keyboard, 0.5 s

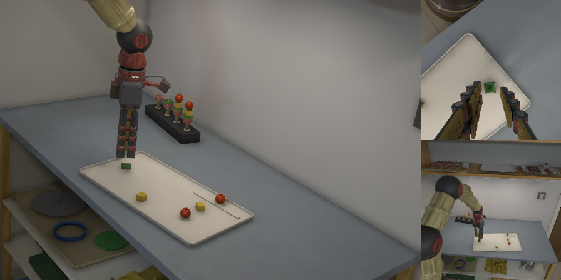R -134 630 1358, -1 100 -1, -13 1 99, 32. Base. Camera 691, 5 40 92, 99 -12 0

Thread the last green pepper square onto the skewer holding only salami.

> d5 f17 s2 q3
